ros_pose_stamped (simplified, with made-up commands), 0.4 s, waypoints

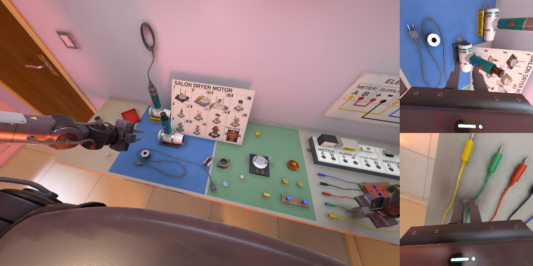R 365 -625 16, 0 0 -100, 91 41 0, 11. L 434 353 227, 61 -11 -79, 78 -14 62, 25. Base. Camera 126 14 756, 57 12 -81, 21 -98 0
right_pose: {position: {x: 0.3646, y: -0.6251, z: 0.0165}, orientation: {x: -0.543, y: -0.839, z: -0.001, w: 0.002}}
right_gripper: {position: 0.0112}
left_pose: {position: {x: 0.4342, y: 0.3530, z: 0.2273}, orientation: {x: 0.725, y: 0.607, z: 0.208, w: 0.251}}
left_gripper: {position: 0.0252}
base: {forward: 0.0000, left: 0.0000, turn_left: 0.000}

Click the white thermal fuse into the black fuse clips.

right_pose: {position: {x: 0.3722, y: -0.6101, z: 0.0934}, orientation: {x: -0.489, y: -0.868, z: -0.039, w: -0.082}}
right_gripper: {position: 0.0070}
left_pose: {position: {x: 0.4336, y: 0.3525, z: 0.2276}, orientation: {x: 0.724, y: 0.607, z: 0.208, w: 0.251}}
base: {forward: 0.0000, left: -0.0001, turn_left: -0.001}
